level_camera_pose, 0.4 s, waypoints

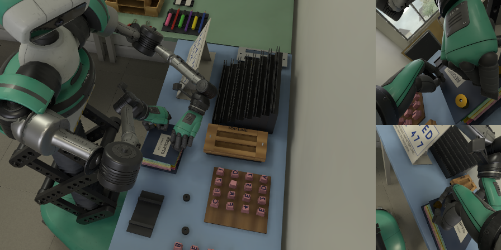R -107 1122 859, -2 100 1, 92 2 40, 7, tips 16 31 106, 18 62 107, 7 43 70, -10 40 62, -21 40 56. L -32 1108 763, -17 94 -30, 48 35 81, 0, tips 16 -55 119, 27 -48 123, 4 -46 120, -10 -41 61, -22 -41 54. Base. Camera 1184, 0 79 61, 100 0 0
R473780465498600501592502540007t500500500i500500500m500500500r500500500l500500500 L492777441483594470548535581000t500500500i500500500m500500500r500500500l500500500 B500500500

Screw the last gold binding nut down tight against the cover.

R473781465499600501588502453007t501500500i500501500l501500500 L492779441483594471548534581000t492513504i501498501m500493504l501500499 B500501500
